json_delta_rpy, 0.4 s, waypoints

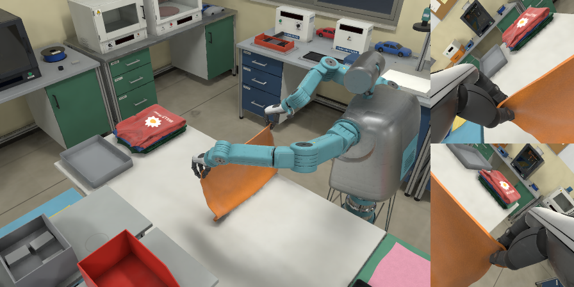R 442 198 237, 11 2 -99, 98 17 12, 0, tips 15 37 125, 22 50 126, 4 49 126. L 457 652 237, 12 1 -99, -99 -4 -12, 0, tips 15 -37 125, 22 -48 125, 4 -47 125. Base. Camera -338 1391 1204, 55 -58 -60, -74 -67 -4

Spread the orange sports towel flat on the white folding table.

{"right": {"position": {"x": 33.0, "y": -1.5, "z": -28.1}, "rotation": {"roll": 0.0, "pitch": 0.5, "yaw": 0.0}, "thumb": {"thumb_x": 4.2, "thumb_y": 35.4, "thumb_z": -16.9}, "index": {"index_x": -3.3, "index_y": -22.1, "index_z": -11.7}, "middle": {"middle_x": 1.5, "middle_y": -11.0, "middle_z": -6.3}}, "left": {"position": {"x": 33.5, "y": -0.6, "z": -28.5}, "rotation": {"roll": -0.1, "pitch": 0.4, "yaw": 0.0}, "thumb": {"thumb_x": 4.2, "thumb_y": -32.5, "thumb_z": -15.6}, "index": {"index_x": -3.6, "index_y": 20.5, "index_z": -10.3}, "middle": {"middle_x": 1.6, "middle_y": 9.9, "middle_z": -5.7}}, "base": {"forward": -0.1, "left": -0.1, "turn_left": 0.0}}
